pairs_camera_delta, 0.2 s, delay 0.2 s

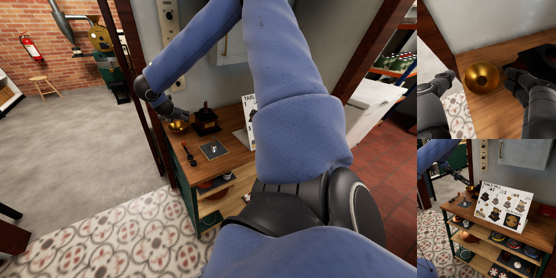R -186 -122 839, -1 5 100, 100 -2 1, 106, tips 0 -79 177, 15 48 178, -15 50 178. Base. Head -46 40. Camera 576, 0 -76 -65

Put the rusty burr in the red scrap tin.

position x=+60 y=-24 z=-62 rotation rx=-1.5 ry=-3.7 rz=-2.9 grip=-16 thumb thumb_x=+0 thumb_y=+2 thumb_z=+0 index index_x=+0 index_y=-13 index_z=+1 middle middle_x=+0 middle_y=-14 middle_z=+0 | base forward=+0 left=+0 turn_left=+0.0
